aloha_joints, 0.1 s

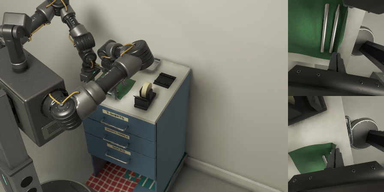R joints 104 6 -114 107 -65 7 83, 458 -59 30, 0 0 -100, -96 -28 0, 2. L joints 108 6 -118 117 -59 4 124, 420 71 31, 0 0 -100, -96 -28 0, 2. Torso joints 726. Base. Camera -454 -1250 1441, 50 53 -69, 71 -70 -2
[1.878, 0.113, -2.058, 2.047, -1.033, 0.075, 2.159, 0.01, 1.815, 0.111, -1.992, 1.872, -1.127, 0.119, 1.454, 0.02, 0.726, 0.000, 0.000, 0.000]

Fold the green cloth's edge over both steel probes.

[1.900, 0.135, -2.055, 2.002, -1.041, 0.123, 2.101, 0.05, 1.833, 0.100, -1.984, 1.806, -1.137, 0.168, 1.408, 0.00, 0.727, 0.000, 0.000, 0.000]
